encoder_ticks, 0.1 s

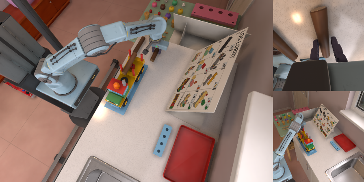R joints -18 50 41 77 -56 77 -49, 523 393 23, 0 0 -100, 100 1 0, 30. Torso joints 485. Base. Camera 709 -151 769, -21 32 -92, 90 42 -6
1838,2622,2516,2922,1414,2927,1488,30,485,0,0,2048

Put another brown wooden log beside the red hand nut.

1838,2621,2516,2923,1414,2927,1488,24,485,0,0,2048
